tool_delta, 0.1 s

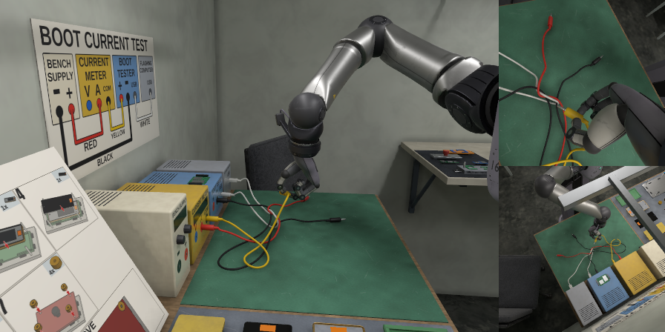R 77 286 792, -60 80 5, 78 57 26, 2, tips 15 26 90, 16 44 91, 6 37 53, -8 36 47. Base. Camera 1200, 0 26 96, 100 1 0

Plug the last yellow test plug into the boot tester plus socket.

R519486519502496464498t501507496i502491494m500500500r500500500 B500500500
